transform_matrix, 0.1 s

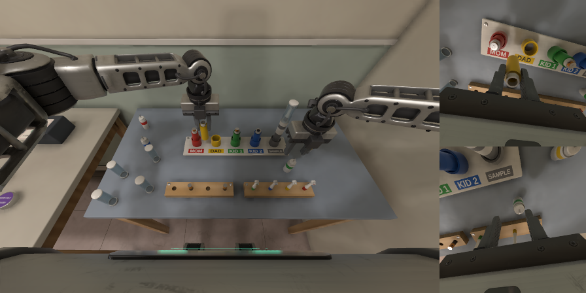R 388 -255 122, 0 0 -100, -1 -100 0, 46. L 477 58 147, 0 0 -100, 0 -100 0, 26. Base. Head 0 54. Camera 113 0 533, 58 0 -81, 0 -100 0
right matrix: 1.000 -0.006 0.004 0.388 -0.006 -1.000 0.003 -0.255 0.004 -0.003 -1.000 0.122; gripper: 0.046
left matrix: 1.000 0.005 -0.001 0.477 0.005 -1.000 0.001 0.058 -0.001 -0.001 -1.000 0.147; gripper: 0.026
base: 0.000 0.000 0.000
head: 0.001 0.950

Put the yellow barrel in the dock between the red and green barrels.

right matrix: 1.000 -0.006 0.001 0.383 -0.006 -1.000 0.000 -0.267 0.001 0.000 -1.000 0.111
left matrix: 1.000 0.004 0.005 0.498 0.004 -1.000 -0.002 0.027 0.005 0.002 -1.000 0.137; gripper: 0.019
